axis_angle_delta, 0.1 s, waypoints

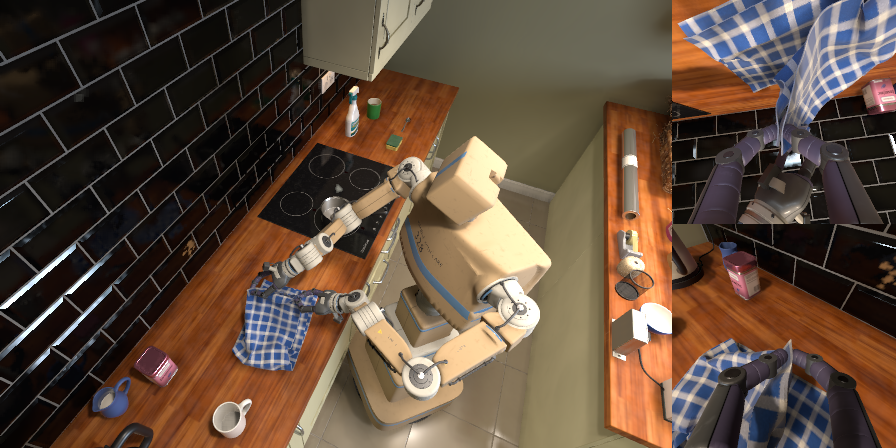R 645 -144 1077, 80 -8 -59, -10 -99 -1, 0, tips 0 -4 145, 0 13 147. L 512 -69 1067, 62 -58 -52, 72 68 10, 0, tips 0 5 147, 0 -12 148. Camera 625 515 2165, -24 -60 -77, -94 34 3

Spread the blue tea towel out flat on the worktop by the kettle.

right position: -1.5 -1.7 -3.9; rotation: 0.11 0.76 -0.64 5.4; gripper: 0.0; thumb: 0.0 1.0 -0.5; index: 0.0 -1.8 -0.8
left position: -1.5 -1.8 -3.9; rotation: 0.76 0.17 -0.63 2.3; gripper: 0.0; thumb: 0.0 -2.9 -1.8; index: 0.0 4.0 -2.6
